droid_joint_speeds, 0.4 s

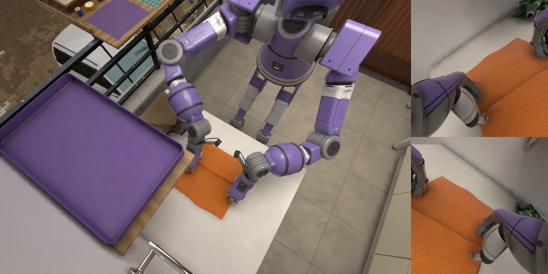R joints 107 32 -106 91 56 -59 74, 557 -89 827, -20 4 -98, 98 -2 -20, 36, tips 15 21 124, 21 72 125, 4 73 125, -13 72 122. L joints 67 25 -45 91 30 -84 40, 559 112 827, -21 -3 -98, -98 1 21, 37, tips 15 -21 124, 21 -73 126, 4 -72 125, -12 -71 121. Torso joints 430. Base. Camera 761 106 1739, -33 -23 -92, -55 83 -1

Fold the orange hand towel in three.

[-0.03, -0.06, 0.03, -0.16, -0.14, 0.10, -0.01, 0.62, 0.000, 0.000, 0.000, 0.000, 0.000, 0.000, 0.000, 0.000, 0.000, 0.000, 0.000, 0.000, 0.07, -0.06, -0.03, -0.18, -0.09, 0.20, -0.04, 0.62, 0.000, 0.000, 0.000, 0.000, 0.000, 0.000, 0.000, 0.000, 0.000, 0.000, 0.000, 0.000, -0.002, 0.000, 0.000, 0.000]
